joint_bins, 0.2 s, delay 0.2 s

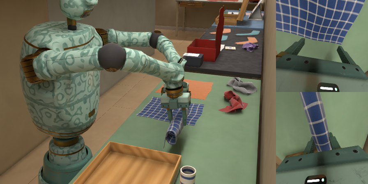R joints 115 6 -122 77 -94 72 -46, 567 -26 918, 15 0 -99, 99 2 15, 44. L joints 96 42 -99 101 114 -95 -4, 500 202 882, 0 0 -100, 100 -3 0, 110. Torso joints 285. Base. Camera 807 -1144 1512, -32 87 -38, 94 35 0

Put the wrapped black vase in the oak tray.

132 150 124 137 131 133 111 78 128 128 128 128 128 128 128 255 128 128 128 128
